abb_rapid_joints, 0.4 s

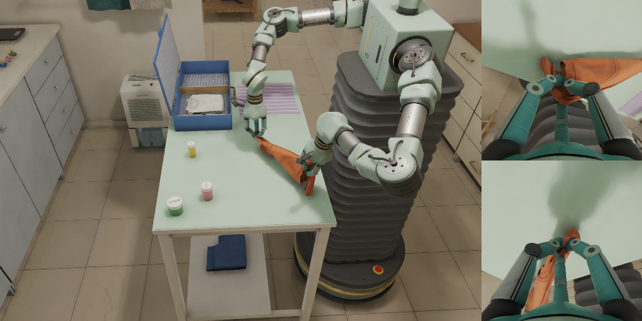R joints 84 13 -111 85 -114 77 26, 499 -15 924, -3 5 -100, -90 -43 1, 1, tips 0 -4 147, 2 9 146, -11 3 149. L joints 52 64 -81 139 -150 85 26, 333 225 942, 15 -21 -97, 89 -40 23, 0, tips 0 5 147, 6 -2 148, -11 -6 150. Torso joints 496. Base. Camera 616 1196 1855, -4 -75 -66, -100 5 -1
T_ROB_R: MoveAbsJ [83.8,12.7,-110.6,85.0,-113.6,76.7,26.4], vmax, fine, tool0;
T_ROB_R: g_MoveTo 0.6;
T_ROB_R: Set_thumb [0.0,-4.3,147.1];
T_ROB_R: Set_index [2.2,9.0,146.3];
T_ROB_R: Set_middle [-11.1,2.5,149.1];
T_ROB_L: MoveAbsJ [51.7,63.9,-80.6,138.7,-150.2,85.0,25.8], vmax, fine, tool0;
T_ROB_L: g_MoveTo 0.0;
T_ROB_L: Set_thumb [0.0,4.9,146.7];
T_ROB_L: Set_index [6.3,-1.6,148.5];
T_ROB_L: Set_middle [-10.5,-5.9,149.8];
Set_torso [496.4];
Set_base [0.0,0.0,0.0];

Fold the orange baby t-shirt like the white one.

T_ROB_R: MoveAbsJ [84.2,12.9,-110.9,85.3,-114.2,77.0,26.8], vmax, fine, tool0;
T_ROB_R: g_MoveTo 49.5;
T_ROB_R: Set_thumb [0.0,27.1,123.2];
T_ROB_R: Set_index [-28.7,-16.9,111.3];
T_ROB_R: Set_middle [31.1,-17.8,108.8];
T_ROB_L: MoveAbsJ [53.9,65.1,-79.5,140.9,-147.7,87.0,25.1], vmax, fine, tool0;
T_ROB_L: g_MoveTo 51.3;
T_ROB_L: Set_thumb [0.0,-25.9,122.8];
T_ROB_L: Set_index [-34.3,20.0,107.5];
T_ROB_L: Set_middle [31.3,17.7,108.1];
Set_base [0.1,0.1,0.0];
